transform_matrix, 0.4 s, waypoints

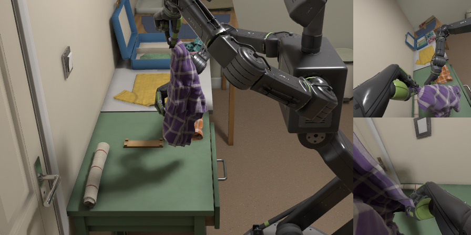R 511 7 998, 1 76 -65, 100 -1 1, 1, tips 15 37 124, 24 54 125, 6 54 125, -10 40 66, -22 39 60. L 476 43 1282, 3 -8 -100, -34 93 -9, 0, tips 14 -38 125, 25 -48 125, 4 -49 125, -10 -43 55, -22 -42 51. Base. Camera 398 1498 1828, 4 -87 -50, -100 -3 -3
right matrix: -0.004 1.000 0.014 0.511 0.645 -0.008 0.764 0.007 0.764 0.012 -0.645 0.998; gripper: 0.001; thumb: 0.015 0.037 0.124; index: 0.024 0.054 0.125; middle: 0.006 0.054 0.125; ring: -0.010 0.040 0.066; little: -0.022 0.039 0.060
left matrix: -0.938 -0.344 0.033 0.476 -0.346 0.934 -0.085 0.043 -0.001 -0.091 -0.996 1.282; gripper: 0.000; thumb: 0.014 -0.038 0.125; index: 0.025 -0.048 0.125; middle: 0.004 -0.049 0.125; ring: -0.010 -0.043 0.055; little: -0.022 -0.042 0.051
base: 0.000 0.000 0.000

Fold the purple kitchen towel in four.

right gripper: 0.000; thumb: 0.015 0.045 0.125; index: 0.024 0.046 0.125; middle: 0.006 0.046 0.126; ring: -0.010 0.040 0.065; little: -0.021 0.039 0.060
left matrix: -0.938 -0.344 0.033 0.476 -0.346 0.934 -0.084 0.043 -0.001 -0.090 -0.996 1.282; thumb: 0.018 -0.063 0.116; index: 0.021 -0.037 0.121; middle: 0.005 -0.039 0.120; ring: -0.010 -0.043 0.056; little: -0.021 -0.041 0.051
